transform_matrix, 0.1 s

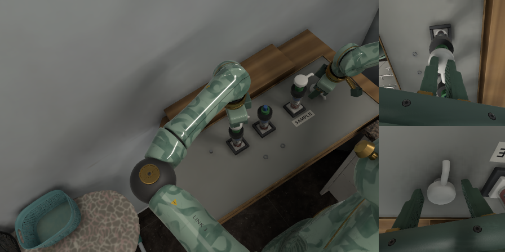R 477 -291 43, 29 11 -95, -34 94 0, 58. L 471 48 198, 1 0 -100, 94 -34 1, 12. Base. Camera 113 248 978, 48 -9 -87, -50 -84 -19
right matrix: -0.893 -0.343 0.291 0.477 -0.326 0.940 0.105 -0.291 -0.309 -0.001 -0.951 0.043; gripper: 0.058
left matrix: 0.340 0.940 0.012 0.471 0.940 -0.340 -0.002 0.048 0.002 0.012 -1.000 0.198; gripper: 0.012
base: 0.000 0.000 0.000

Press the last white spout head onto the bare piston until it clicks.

right matrix: -0.894 -0.343 0.289 0.479 -0.326 0.940 0.105 -0.291 -0.308 0.000 -0.951 0.042
left matrix: 0.340 0.940 0.001 0.471 0.940 -0.340 0.002 0.049 0.002 0.000 -1.000 0.184
